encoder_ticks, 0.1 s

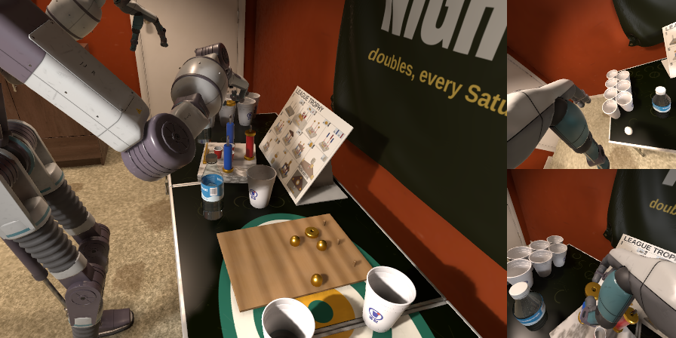R joints 46 7 -63 95 20 -67 59, 589 280 210, -8 34 -94, 95 30 2, 19, tips 25 30 133, 25 84 136, 9 56 79. L joints -20 33 53 139 41 -94 22, 314 581 375, 2 2 -100, -87 -50 -3, 119, tips 21 14 152, 30 -130 154, 6 -130 154. Torso joints 566. Base. Camera 333 -846 624, 26 81 -52, 96 -28 5
2577,2131,1329,3134,2275,1282,2715,19,25,30,133,25,84,136,9,56,79,1817,2427,2652,3635,2517,973,2293,119,21,14,152,30,-130,154,6,-130,154,566,0,0,2048

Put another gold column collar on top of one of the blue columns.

2575,2133,1330,3135,2274,1284,2716,16,25,31,132,26,80,133,9,56,80,1818,2427,2652,3635,2517,973,2293,119,21,14,152,30,-130,154,6,-130,154,566,0,0,2048
